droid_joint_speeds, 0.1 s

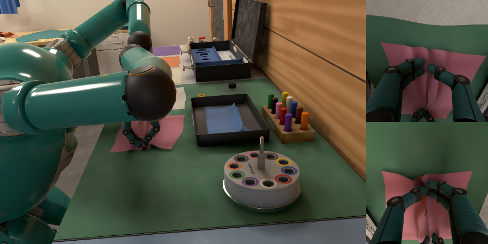R joints 122 60 -72 134 102 -88 -72, 351 -79 15, -2 1 -100, -99 11 2, 0, tips 0 -7 143, 12 8 145, -12 8 145. L joints 147 65 -101 132 -72 70 86, 369 97 20, -1 0 -100, 99 -10 -1, 5, tips 0 10 142, 12 -12 144, -12 -12 145. Torso joints 298. Base. Camera 396 -927 433, 8 91 -40, 99 -12 -7

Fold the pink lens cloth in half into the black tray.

[0.00, 0.00, 0.00, 0.00, 0.00, 0.00, 0.00, 0.96, 0.000, 0.000, 0.000, 0.000, 0.000, 0.000, 0.000, 0.000, 0.000, -0.01, -0.01, 0.00, -0.04, 0.00, 0.01, -0.03, 0.98, 0.000, 0.048, 0.025, 0.000, -0.051, 0.010, 0.000, -0.049, 0.010, 0.000, 0.000, 0.000, 0.00]
